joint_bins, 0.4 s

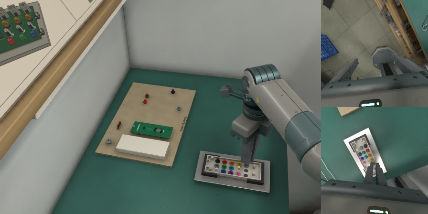R joints 77 -17 103 139 111 89 -29, 313 -441 53, -1 0 -100, -100 9 1, 10. L joints 107 40 -82 132 113 -95 94, 414 158 323, 0 0 -100, 0 -100 0, 128. Torso joints 717. Base. Camera 921 -188 785, -55 -52 -65, -65 76 -5

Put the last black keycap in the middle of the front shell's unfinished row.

126 176 122 106 119 134 121 20 128 128 128 128 128 128 128 255 128 128 128 128
